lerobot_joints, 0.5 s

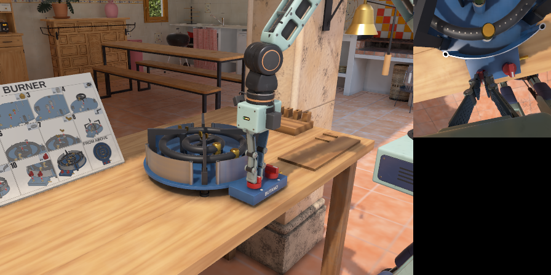R joints -12 33 37 122 -35 35 -115, 333 278 74, 2 0 -100, 13 -99 0, 11. Torso joints 378. Base. Camera -223 879 462, 73 -59 -34, -63 -78 0
{"j1.pos": -11.8, "j2.pos": 32.7, "j3.pos": 36.7, "j4.pos": 121.5, "j5.pos": -34.9, "j6.pos": 35.4, "j7.pos": -114.5, "grip.pos": 8, "t1.pos": 378.3, "forward.pos": 0.0, "left.pos": 0.0, "turn_left.pos": 0.0}

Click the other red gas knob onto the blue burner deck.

{"j1.pos": -10.5, "j2.pos": 31.2, "j3.pos": 38.3, "j4.pos": 121.4, "j5.pos": -33.3, "j6.pos": 36.9, "j7.pos": -115.8, "grip.pos": 19, "t1.pos": 378.7, "forward.pos": 0.1, "left.pos": 0.0, "turn_left.pos": 0.0}
